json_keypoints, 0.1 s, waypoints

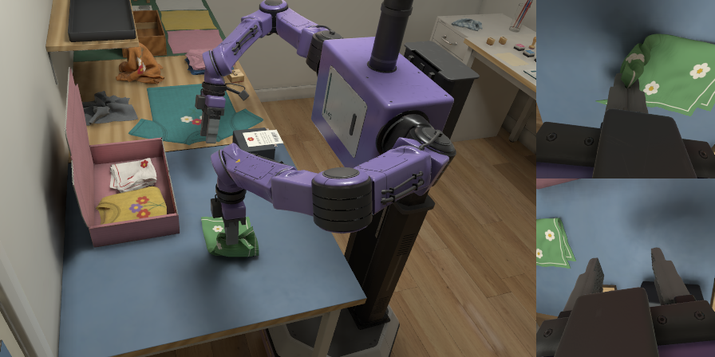R 412 -238 137, 20 29 -94, 4 -96 -29, 60. L 431 113 78, 1 13 -99, -5 -99 -13, 4. Base. Camera 631 825 896, -28 -71 -64, -95 31 7
{"right": {"points": [387.9, -273.1, 249.4, 410.0, -199.8, 148.8, 413.1, -276.3, 125.5]}, "left": {"points": [430.2, 97.2, 197.2, 430.5, 100.8, 76.7, 431.6, 124.6, 79.7]}, "base": [0.0, 0.0, 0.000]}

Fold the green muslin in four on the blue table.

{"right": {"points": [388.4, -272.8, 249.2, 409.5, -199.4, 148.3, 413.5, -276.0, 125.3]}, "left": {"points": [428.9, 53.4, 204.6, 429.2, 61.3, 84.1, 430.2, 87.3, 88.7]}, "base": [0.5, 0.0, -0.001]}
